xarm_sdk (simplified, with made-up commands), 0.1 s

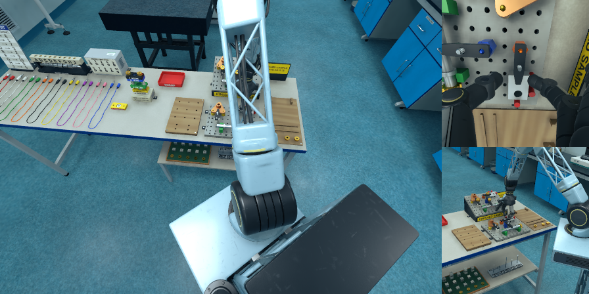R 574 -360 84, 2 2 -100, 77 -64 1, 39, tips 0 -32 176, 30 111 168, 0 30 178, -30 115 166. Camera -2 165 877, 44 -29 -85, -55 -83 0
arm.set_servo_cartesian([574.4, -360.0, 84.0, 179.7, -1.5, 50.0])
arm.set_gripper_position(219)
arm.move_thumb(0.0, -32.3, 175.8)
arm.move_index(30.3, 110.7, 168.1)
arm.move_middle(0.0, 30.2, 177.7)
arm.move_ring(-30.3, 114.7, 165.6)

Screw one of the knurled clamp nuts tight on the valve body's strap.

arm.set_servo_cartesian([529.5, -369.9, 95.8, 179.6, -1.0, 50.0])
arm.set_gripper_position(258)
arm.move_thumb(0.0, -36.1, 175.8)
arm.move_index(30.3, 122.7, 159.1)
arm.move_middle(0.0, 33.7, 177.8)
arm.move_ring(-30.3, 123.7, 157.6)
